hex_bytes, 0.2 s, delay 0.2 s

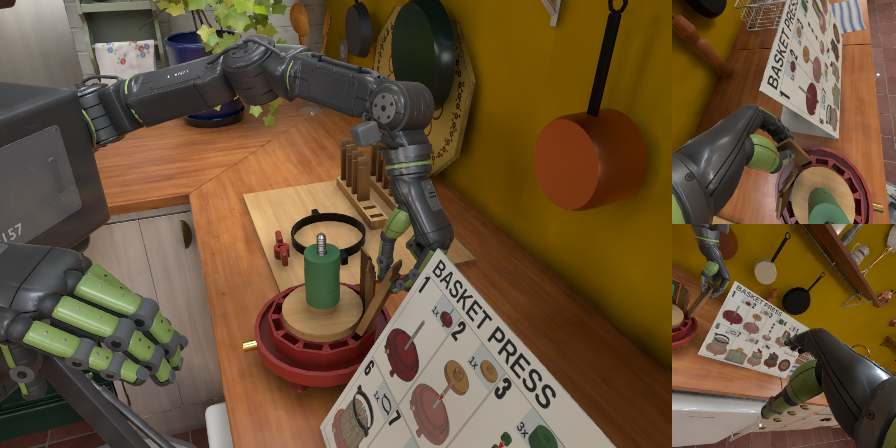R -177 280 268, 33 94 1, 94 -33 2, 96, tips 15 -12 123, 21 106 124, 4 106 125, -13 107 122, -28 104 102. L 73 405 539, -40 91 -7, -74 -28 61, 7, tips 15 -35 124, 24 -57 125, 7 -56 125, -10 -43 56, -22 -42 51. Base. Camera 1502, 0 51 86, 100 1 0

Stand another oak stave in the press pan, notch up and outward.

8008008008008008000008008008008008008008008008008008008008008008007F98148307EA816837FFF800800800800800800800800800800800800800800800800800800
